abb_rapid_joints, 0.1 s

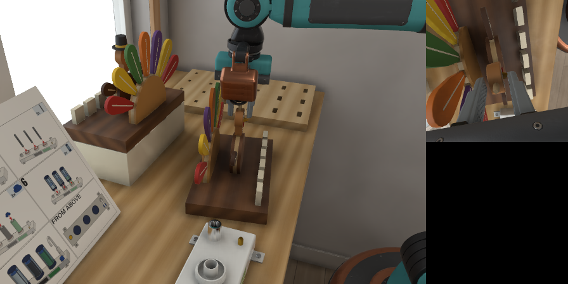R joints -13 -7 98 0 88 -87, 577 116 182, 0 0 -100, -99 -17 0, 30. Base. Camera 395 855 554, 27 -82 -51, -95 -33 3
MoveAbsJ [-12.6,-6.5,97.9,0.1,88.4,-87.0], vmax, fine, tool0;
g_MoveTo 29.9;
Set_base [0.0,0.0,0.0];

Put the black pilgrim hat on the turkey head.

MoveAbsJ [-12.6,-6.3,94.9,0.1,91.2,-87.1], vmax, fine, tool0;
